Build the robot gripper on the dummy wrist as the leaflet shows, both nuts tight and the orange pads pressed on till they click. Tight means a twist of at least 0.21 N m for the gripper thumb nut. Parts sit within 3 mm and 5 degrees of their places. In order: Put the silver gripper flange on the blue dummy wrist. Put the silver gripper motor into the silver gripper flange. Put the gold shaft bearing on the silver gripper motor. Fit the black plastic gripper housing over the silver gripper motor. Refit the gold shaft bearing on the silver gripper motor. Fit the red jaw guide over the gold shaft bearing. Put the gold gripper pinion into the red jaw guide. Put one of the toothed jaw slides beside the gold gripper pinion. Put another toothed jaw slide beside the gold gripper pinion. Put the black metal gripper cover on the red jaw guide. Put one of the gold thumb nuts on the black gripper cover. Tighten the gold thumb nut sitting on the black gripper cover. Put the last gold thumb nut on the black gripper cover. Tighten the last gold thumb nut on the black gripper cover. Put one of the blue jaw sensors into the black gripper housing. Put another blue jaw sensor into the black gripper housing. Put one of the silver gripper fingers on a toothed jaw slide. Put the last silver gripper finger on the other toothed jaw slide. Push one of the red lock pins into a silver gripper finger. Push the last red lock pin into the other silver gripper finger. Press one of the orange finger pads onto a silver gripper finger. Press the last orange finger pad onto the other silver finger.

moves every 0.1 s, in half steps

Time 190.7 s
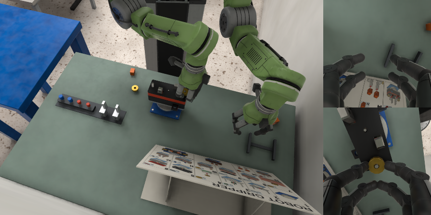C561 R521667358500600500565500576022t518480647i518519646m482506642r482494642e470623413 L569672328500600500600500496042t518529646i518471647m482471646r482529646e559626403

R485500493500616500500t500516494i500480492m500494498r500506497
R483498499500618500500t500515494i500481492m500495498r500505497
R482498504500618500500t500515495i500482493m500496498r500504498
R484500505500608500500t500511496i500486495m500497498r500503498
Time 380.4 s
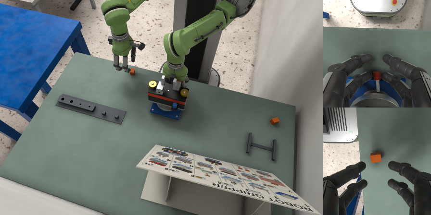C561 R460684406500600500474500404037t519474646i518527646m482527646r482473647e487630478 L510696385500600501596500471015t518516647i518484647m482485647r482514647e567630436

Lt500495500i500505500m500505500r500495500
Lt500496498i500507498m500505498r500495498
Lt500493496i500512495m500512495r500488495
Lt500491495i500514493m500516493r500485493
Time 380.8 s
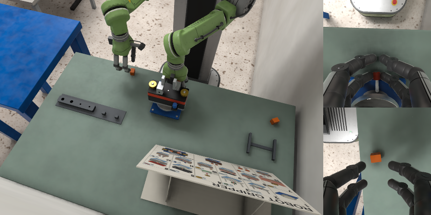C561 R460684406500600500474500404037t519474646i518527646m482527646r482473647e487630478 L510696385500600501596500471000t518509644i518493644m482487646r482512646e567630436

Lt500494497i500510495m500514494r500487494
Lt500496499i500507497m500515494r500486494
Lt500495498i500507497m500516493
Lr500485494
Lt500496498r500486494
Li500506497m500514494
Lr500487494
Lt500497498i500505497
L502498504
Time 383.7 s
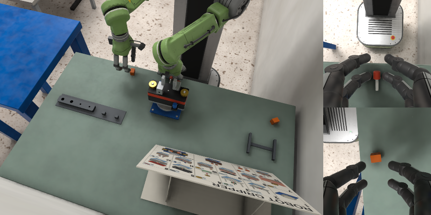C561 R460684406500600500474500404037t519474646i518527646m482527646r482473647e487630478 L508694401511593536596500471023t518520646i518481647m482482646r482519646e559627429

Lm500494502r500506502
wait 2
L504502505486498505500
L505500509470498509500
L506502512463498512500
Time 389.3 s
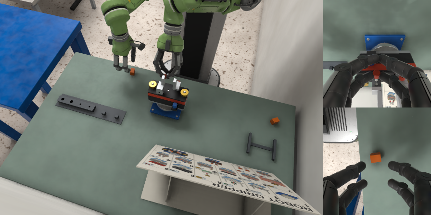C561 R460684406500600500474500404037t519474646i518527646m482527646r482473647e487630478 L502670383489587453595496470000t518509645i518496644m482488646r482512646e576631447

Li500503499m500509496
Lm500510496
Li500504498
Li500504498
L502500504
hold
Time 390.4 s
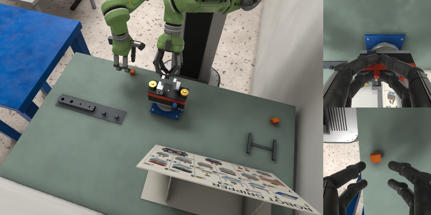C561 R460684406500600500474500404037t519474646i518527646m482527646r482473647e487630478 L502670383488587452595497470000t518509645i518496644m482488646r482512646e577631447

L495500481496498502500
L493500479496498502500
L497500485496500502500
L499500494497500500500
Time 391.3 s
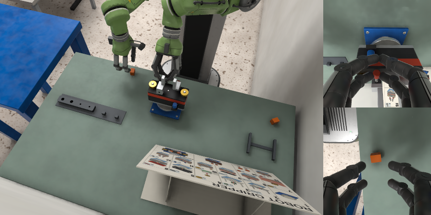C561 R460684406500600500474500404037t519474646i518527646m482527646r482473647e487630478 L501670379488585449596497471000t518509645i518496644m482488646r482512646e575632446

L501498496
L501500496
L499500494
L499498494
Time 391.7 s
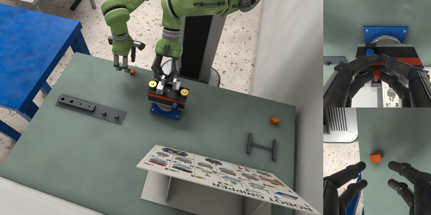C561 R460684406500600500474500404037t519474646i518527646m482527646r482473647e487630478 L500670377488585449596497471000t518509645i518496644m482488646r482512646e574632445

L499498494
L499498494
L499498494
L500498497
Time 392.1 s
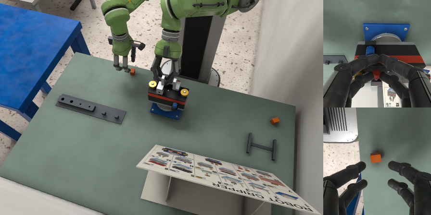C561 R460684406500600500474500404037t519474646i518527646m482527646r482473647e487630478 L500670375488585449596497471000t518509645i518496644m482488646r482512646e573632445

hold
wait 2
Lt500501500i500498500m500505498r500495498
Lt500505501i500491502m500499500r500502500
Lt500508502i500487503m500495501r500505501
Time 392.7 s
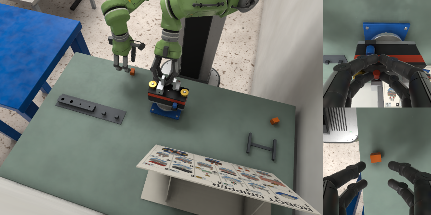C561 R460684406500600500474500404037t519474646i518527646m482527646r482473647e487630478 L500670375488585449596497471004t518512645i518492645m482487646r482513646e573632444

Lr500505501
Lm500496500
Lm500498500r500502500
hold
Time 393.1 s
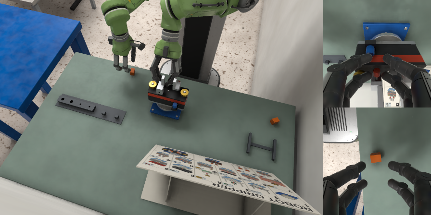C561 R460684406500600500474500404037t519474646i518527646m482527646r482473647e487630478 L500670375488585449596497471017t518517647i518483647m482484646r482517647e573632444

hold
hold
L504498508
L506498515m500498500
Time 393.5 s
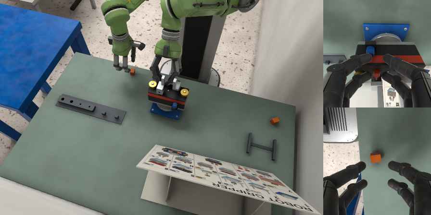C561 R460684406500600500474500404037t519474646i518527646m482527646r482473647e487630478 L500670376488585449596497471018t518517647i518483647m482483647r482517646e573632445

L506498518504500501500m500499500
L506498515510500500500
L505500509510500500500
L504500508510500500500
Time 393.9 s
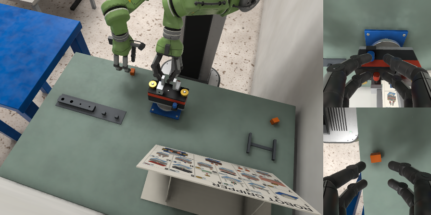C561 R460684406500600500474500404037t519474646i518527646m482527646r482473647e487630478 L501670379487588455596499471018t518517647i518483647m482482646r482517646e574631445

L502500507510502500500
L504500505510502500500t500497500i500503500m500503500r500498500
L504500505506500499500t500494500i500505500m500505500r500495500
Li500505500
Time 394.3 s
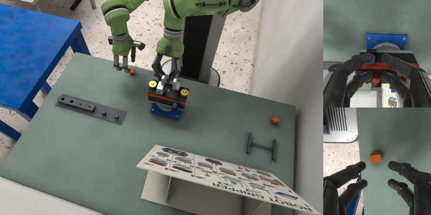C561 R460684406500600500474500404037t519474646i518527646m482527646r482473647e487630478 L501670380487591460595500470011t518513647i518486647m482485647r482515647e573631444

L502500501t500494500i500505500m500505500r500495500
Lt500494500i500505500m500505500r500495500
L502500501t500494500i500505500m500505500r500495500
Lt500495500i500506500m500505500r500495500
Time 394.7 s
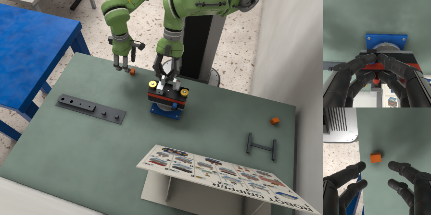C561 R460684406500600500474500404037t519474646i518527646m482527646r482473647e487630478 L501670380487591460595500470000t518506647i518491647m482491647r482509647e573631444

Li500505500m500505500r500495500
Li500502499m500503500r500498500
Lt500493497i500509496m500507497r500493497
L500498497t500488494i500516492m500514493r500486493
L499498492t500483490i500525486m500522487r500477487
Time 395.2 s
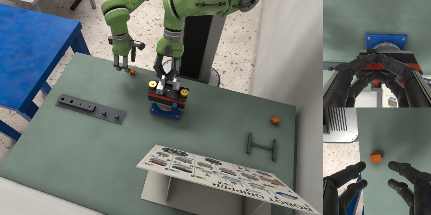C561 R460684406500600500474500404037t519474646i518527646m482527646r482473647e487630478 L501670379487591460595500470000t518504647i518493647m482494646r482506646e573631444

L499498492t500483491m500522488
L498496493t500484491
L499494492
L499496492i500524487
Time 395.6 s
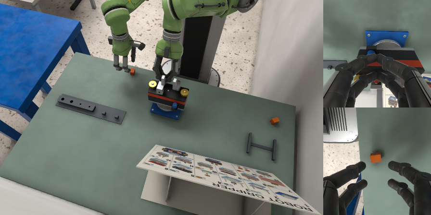C561 R460684406500600500474500404037t519474646i518527646m482527646r482473647e487630478 L500670377487591460595500470000t518504646i518494647m482495646r482505646e572631443

L499498492t500490494i500517491m500515492r500485492
L498498493t500500498i500505497m500503498r500497498
L499498494t500507500i500496499m500494500r500506500
L499500494t500507500i500494500m500494501r500507501
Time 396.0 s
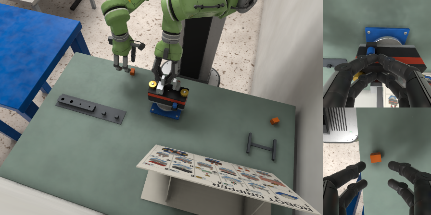C561 R460684406500600500474500404037t519474646i518527646m482527646r482473647e487630478 L500670375487591460595500470000t518507646i518493646m482493646r482507646e570630442

L499500494
Lm500496502r500503501
L501500498m500497501
hold
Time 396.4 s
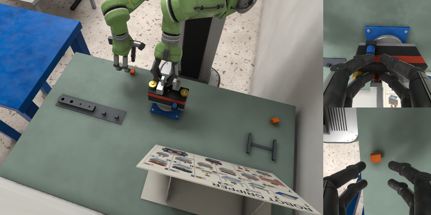C561 R460684406500600500474500404037t519474646i518527646m482527646r482473647e487630478 L500670375487591460595500470007t518512646i518488646m482488647r482512647e570630441

Lm500498500
hold
R502504501500498500500 L502500504
R502522501500490500500 L508498522
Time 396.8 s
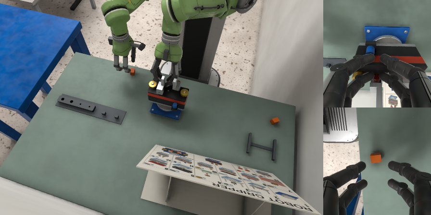C561 R460685406500600500475500403037t519474646i518527646m482527646r482473647e487630478 L500670375487591460595500470008t518512646i518488646m482487647r482512647e570630442

R502542504500482500500 L522496537500498500500t500503500i500497500m500496500r500504500
R502546504499486502500 L555484533504494498500t500509500i500491500m500492500r500509500
R503540502499494502500t500502500i500498500m500498500r500503500 L589468519510488497500t500514500i500486500m500487500r500514500
R503524502t500507500i500492500m500492500r500508500 L608456498512484497500t500512500i500487500r500512500
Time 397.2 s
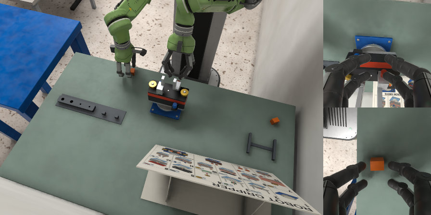C561 R461694407500600501483501401036t519474646i518526646m482527646r482474647e488632479 L514665381490592463597501476027t518522646i518479646m482478647r482521647e578630447

R502508501t500511500i500489500m500488500r500512500 L611454478514482495500i500492500
Rt500511500i500489500m500488500r500511500 L606460448515480497500r500504500
Rt500503500i500495499m500495499r500505499 L599470425515480497500
Rt500509496i500485494m500486494r500515494 L600484421514480495500
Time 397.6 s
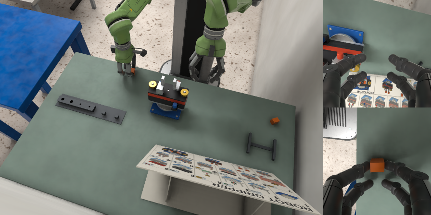C561 R461695407500600500483500401020t519482647i518519647m482515646r482485646e488632479 L537657369496596473599501490037t518527646i518473646m482473647r482527647e580627446

Rt500517491i500473487m500477488r500524487 L606494426512482494500
Rt500519491i500473487m500477488r500523488 L616498436512484497500
Rt500520491i500472487m500484492r500516491 L623498449511484499500
Rt500519492r500515492 L626498462510484497500
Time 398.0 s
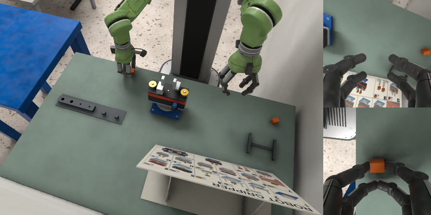C561 R460695407500600500483500401017t519484646i518517646m482506642r482495642e488632479 L563657357499598482600501502037t518527646i518473646m482473647r482527647e579625439

Rm500485493 L628506473511484499500
Ri500473488r500515493 L623528489511482499500
Rt500518492m500486493 L614550497511482499500
Ri500474488r500514493 L602570486511484499500
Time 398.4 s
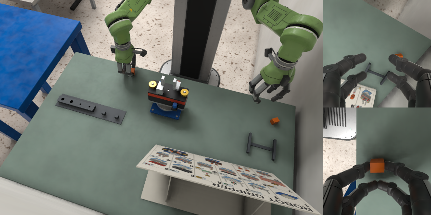C561 R461695407500600500483500401017t519484646i518517646m482506642r482495642e488632479 L588665354500600491599501515037t518527646i518473646m482473647r482527647e583624435

Rt500517493i500475489m500487494r500513493 L594578464511484499500
Rt500516493m500488494 L581574449510486500500
Ri500476490r500512494 L569562444507488501500
Rm500489494 L553544455506490499500
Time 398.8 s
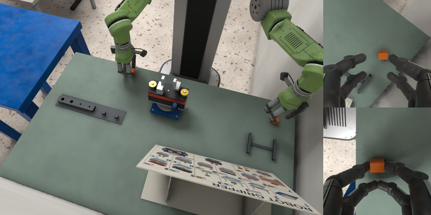C561 R461695406500600500483500401017t519484646i518517646m482506642r482495642e488632479 L605681344500600499597500525037t518527646i518473646m482473647r482527647e588625421

R500500503i500477490r500511494 L535528471503494500500
L517512488
Rt499515494m500489495r500511495
hold
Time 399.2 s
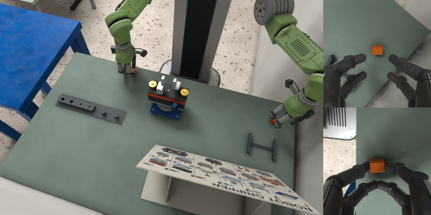C561 R461695407500600500483500401017t518484646i518517646m482506642r482495642e488632479 L608684341500600500597500526037t518527646i518473646m482473647r482527647e590624416

hold
hold
Ri500478491m500490495
Rr500510495 L498498499
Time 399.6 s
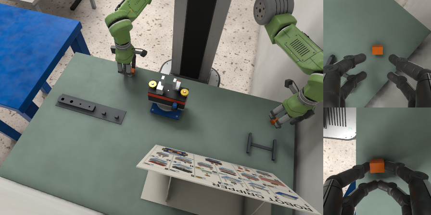C561 R461695407500600500483500401017t518484646i518517646m482506642r482495643e488632479 L608684341500600500597500526037t518527646i518473646m482473647r482527647e590624416

Rt501515494
hold
hold
R499480502
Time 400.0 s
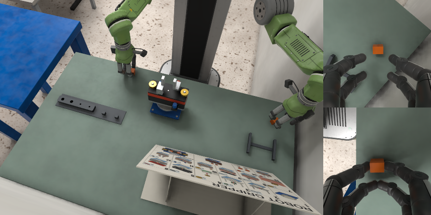C561 R461694407500600500483500401017t519484646i518517646m482506642r482495643e488632479 L608684341500600500597500526037t518527646i518473646m482473647r482527647e590624416

R501456498
R508432483
R515412468500502500500i500479491m500491495r500509495 L500500503
R518398458
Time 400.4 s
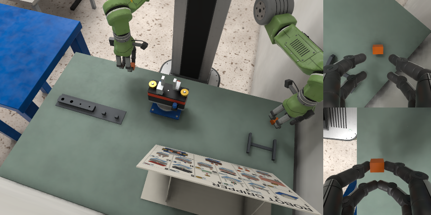C561 R463678402499600500482499402017t519484646i518517646m482506642r482495642e487630476 L608684341500600500597500526037t518527646i518473646m482473647r482527647e590624416

R518390454501502498500
R520386452501504498500
R524388453
R536392454501504498500
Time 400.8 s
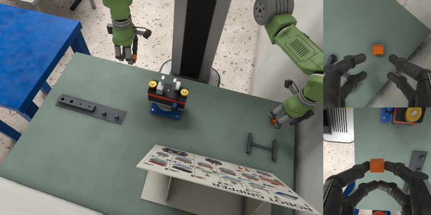C561 R468654391499600500480500402017t519484646i518517646m482506642r482495642e484620463 L608684341500600500597500526037t518527646i518473646m482473647r482527647e590624416

R552404457500506500500
R572444450500508500500i500478491m500490496r500510495
R588484439498510499500
R583508430498510499500
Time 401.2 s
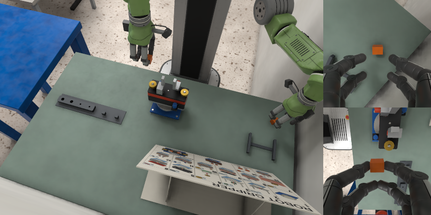C561 R485644379499600500474500403017t519484646i518517646m482506643r482495642e486609452 L608684341500600500597500526037t518527646i518473646m482473647r482527647e590624416

R567516430498508499500
R547514446498506499500
R531510466
R514504485
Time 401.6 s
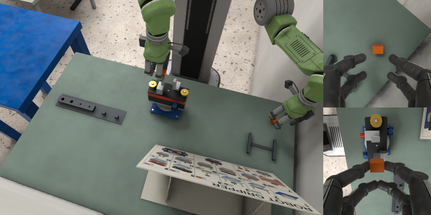C561 R495647368499600501470501404017t519484646i518517646m482506643r482495642e490611440 L608684341500600500597500526037t518527646i518473646m482473647r482527647e590624416

hold
Ri500479492r500509496
hold
R499500502
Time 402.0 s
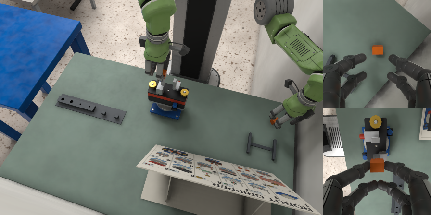C561 R494647368499600500470500404017t519484646i518517646m482506643r482495643e490612440 L608684341500600500597500526037t518527646i518473646m482473647r482527647e590624416

hold
R499502502t499514495i500480492m500492496
R498504506r500509496
R498508506
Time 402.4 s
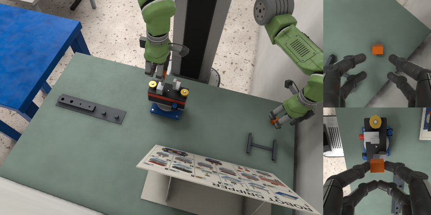C561 R495648368499600500470500404017t518484646i518517646m482506643r482495643e490612440 L608684341500600500597500526037t518527646i518473646m482473647r482527647e590624416

R498510506t500513494i500481492r500508496
R496508505i500481493m500493497r500507497
R498508503t500512495i500482493m500494497
R499510502 L499498502
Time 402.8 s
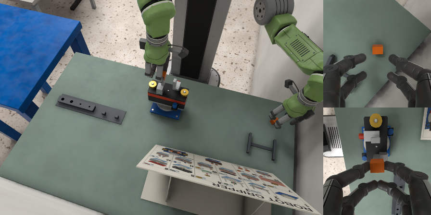C561 R494650368499600500470500404017t518484646i518517646m482506643r482494643e490614441 L608684341500600500597500526037t518527646i518473646m482473647r482527647e590624416

R500512503m500493497
R498516503t500513495i500481493r500508496
R496498502
R496496502
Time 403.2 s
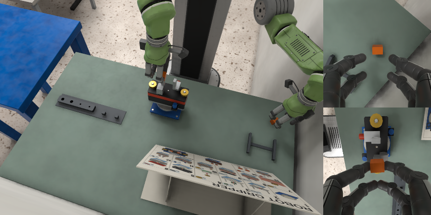C561 R494650368500600500470500404018t518484646i518518646m482506643r482495643e490615440 L608684341500600500597500526037t518527646i518473646m482473647r482527647e590624416

hold
hold
hold
hold
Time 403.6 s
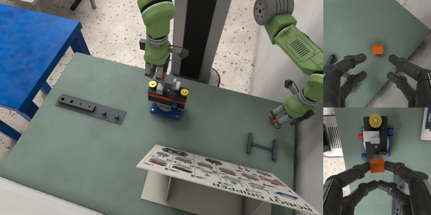C561 R494650368499600500470500404018t518484646i518518646m482506643r482495643e490614440 L608684341500600500597500526037t518527646i518473646m482473647r482527647e590624416

hold
R498494503
R498488503
hold
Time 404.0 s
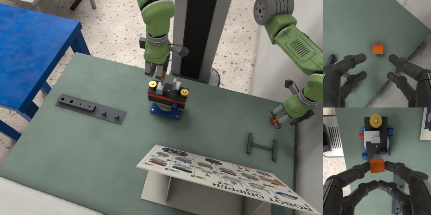C561 R494649368499600500470500404018t518484646i518518646m482506643r482495643e490613440 L608684341500600500597500526037t518527646i518473646m482473647r482527647e590624416

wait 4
R498498503
hold
Ri499481492
R499498504i499481492
Ri499481492
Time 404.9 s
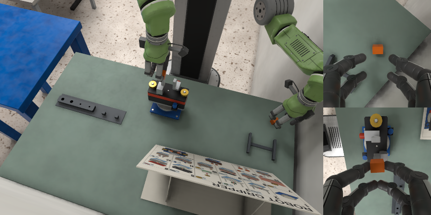C561 R494648368499600500470500404018t518484646i518518646m482506643r482495643e490613441 L608684341500600500597500526037t518527646i518473646m482473647r482527647e590624416

R498498503501498498500i499480492
R498500503500500500500i498480492
R500502503498504499500i498480492
R502504504497504498500i498481492
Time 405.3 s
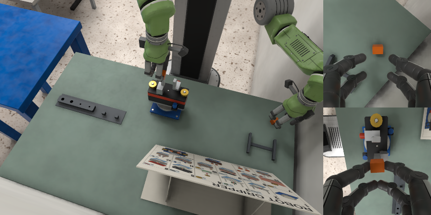C561 R494649369500600500470500405018t518484646i518518646m482506643r482495643e490613441 L608684341500600500597500526037t518527646i518473646m482473647r482527647e590624416

R499506504496502499500i498481492
R499510504i498481492
R500510503i498481492
R499512502t501513495i498481492m500492496
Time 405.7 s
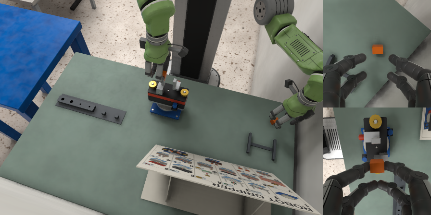C561 R495650369501600498469498405017t518484646i518517646m482506643r482495643e490616442 L608684341500600500597500526037t518527646i518473646m482473647r482527647e590624416

R498516503i498481493
R499500502500500500500i498481493r500509496
R498498503i498481493
Rt500514494i498481492
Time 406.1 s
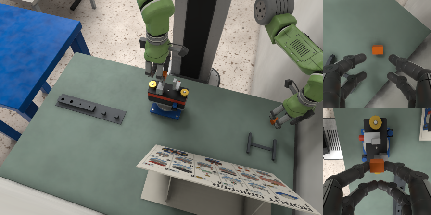C561 R495650368501600497469498405018t519483646i518517646m482506643r482495643e490616442 L608684341500600500597500526037t518527646i518473646m482473647r482527647e590624416

R498500503i498481492
Ri498481492
Ri498481493
Ri498481493m500491496
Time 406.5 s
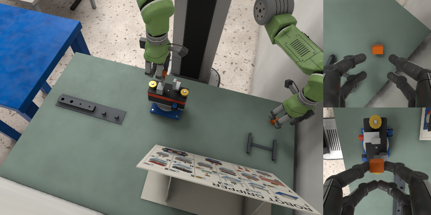C561 R495650369501600497469498405017t519483646i518517646m482506643r482495643e490616442 L608684341500600500597500526037t518527646i518473646m482473647r482527647e590624416

Ri498481493
R498504503i498480492
R498506503i498480492
Ri498481493
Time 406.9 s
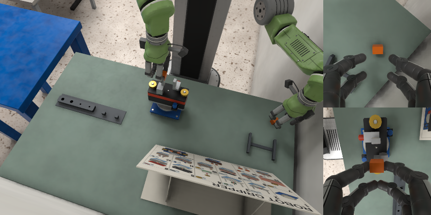C561 R495650369501600497469498405017t519483646i518517646m482506643r482495643e490616442 L608684341500600500597500526037t518527646i518473646m482473647r482527647e590624416

Ri498481493r500509495
Rt500515494i498481493
R499500502i498481493
Ri498480493
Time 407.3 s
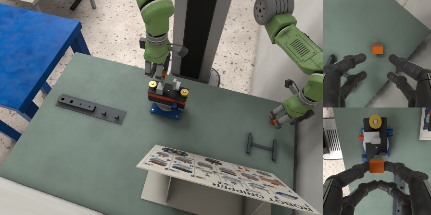C561 R495650368501600497469498405017t519483646i518517646m482506643r482495642e490616442 L608684341500600500597500526037t518527646i518473646m482473647r482527647e590624416

Ri498480492
R499498502i498480492
R499500502i498480493
R498504503i498480493
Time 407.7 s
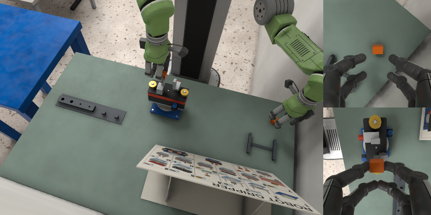C561 R495650368501600498469498405017t519483646i518517646m482506643r482495642e490616442 L608684341500600500597500526037t518527646i518473646m482473647r482527647e590624416

Ri498481493
R498504503i499481493
Ri499481493
R496502502i499481493
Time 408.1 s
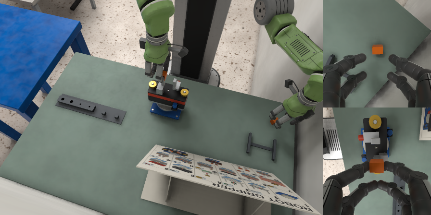C561 R495650368501600497469498405017t519483646i518517646m482506643r482495642e490616442 L608684341500600500597500526037t518527646i518473646m482473647r482527647e590624416

R495502504i499481493
R496502505i499481493
R498500506i499481493
R499500507i499481493
